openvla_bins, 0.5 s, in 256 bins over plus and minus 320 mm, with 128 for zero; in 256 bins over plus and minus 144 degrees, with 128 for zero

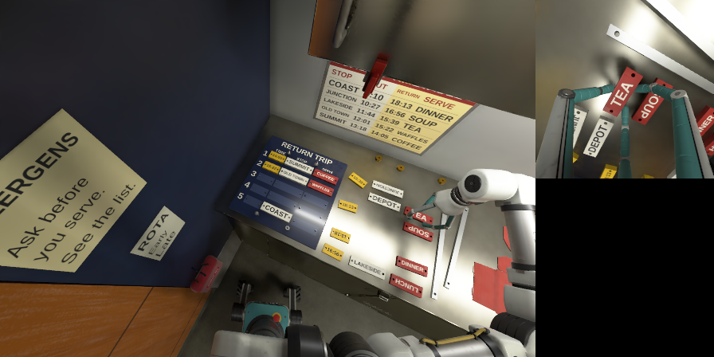R 569 146 827, 1 45 89, -48 78 -39, 45, tips 0 -29 200, 25 15 200, -24 15 200. Base. Camera 820, -1 -45 -89

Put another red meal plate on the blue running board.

127 124 119 128 128 128 37 128 131 127 126 126 127 130 126 127 128 128 128
